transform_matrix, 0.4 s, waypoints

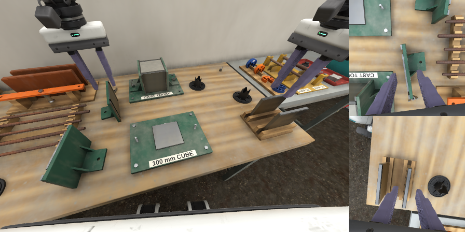R 438 -368 944, 0 0 -100, 98 20 0, 40. L 511 223 936, 0 0 -100, -34 94 0, 46. Base. Head -3 50. Camera 147 -4 1177, 64 -3 -77, -5 -100 0
right matrix: -0.203 0.979 0.002 0.438 0.979 0.203 0.001 -0.368 0.001 0.003 -1.000 0.944; gripper: 0.040
left matrix: -0.942 -0.335 0.002 0.511 -0.335 0.942 0.002 0.223 -0.002 0.001 -1.000 0.936; gripper: 0.046
base: 0.000 0.000 0.000
head: -0.053 0.872

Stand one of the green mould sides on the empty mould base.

right matrix: -0.204 0.979 0.003 0.439 0.979 0.204 0.001 -0.368 0.000 0.003 -1.000 0.945
left matrix: -0.942 -0.335 0.001 0.512 -0.335 0.942 0.002 0.224 -0.001 0.002 -1.000 0.893; gripper: 0.036
